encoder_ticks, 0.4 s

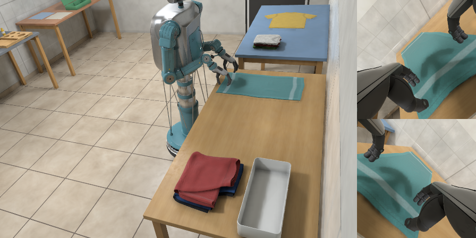R joints -7 6 -36 123 -25 -77 34, 341 -80 848, 4 0 -100, 100 0 4, 47, tips 15 16 124, 21 78 125, 4 78 125. L joints -11 6 -30 126 -22 -75 29, 339 105 849, 4 0 -100, -100 0 -4, 48, tips 15 -15 124, 21 -78 126, 4 -78 126. Torso joints 372. Base. Camera 933 -1927 1971, -39 71 -58, 91 39 -13
1964,2113,1640,3445,1769,1171,2431,47,15,16,124,21,78,125,4,78,125,1921,2111,1705,3477,1798,1198,2376,48,15,-15,124,21,-78,126,4,-78,126,372,0,0,2048

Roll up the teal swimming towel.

1971,2138,1628,3426,1780,1180,2461,47,15,15,124,21,78,125,4,78,125,1927,2129,1689,3450,1799,1213,2410,48,15,-15,124,21,-78,126,4,-78,126,372,0,0,2048
